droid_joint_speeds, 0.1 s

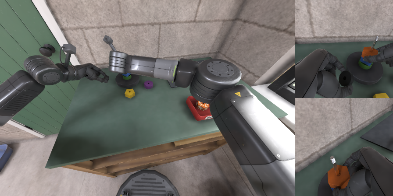R joints 106 -7 -94 67 -136 79 -38, 663 143 90, 49 47 -73, 69 -73 -1, 33, tips 15 13 125, 15 78 125, 6 45 62, -11 43 56, -22 42 50. L joints 68 65 -44 114 65 -61 79, 564 238 96, 22 -63 -74, -94 -33 0, 18, tips 15 -24 124, 15 -69 125, 6 -45 63, -10 -43 56, -22 -42 51. Torso joints 184. Base. Head 2 39. Camera 160 6 403, 66 2 -75, 3 -100 0

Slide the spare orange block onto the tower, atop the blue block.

[0.18, 0.43, 0.10, 0.81, 0.10, 0.36, 0.18, 0.58, 0.001, -0.057, 0.000, 0.000, 0.067, 0.000, 0.000, -0.010, 0.041, 0.002, -0.012, 0.043, 0.006, -0.020, 0.031, 0.00, 0.00, 0.00, 0.00, 0.00, 0.00, 0.00, 0.97, 0.000, 0.000, 0.000, 0.000, 0.000, 0.000, 0.000, 0.000, 0.000, 0.000, 0.000, 0.000, 0.000, 0.000, 0.000, 0.000, 0.000, 0.000, 0.00, 0.00, 0.00]
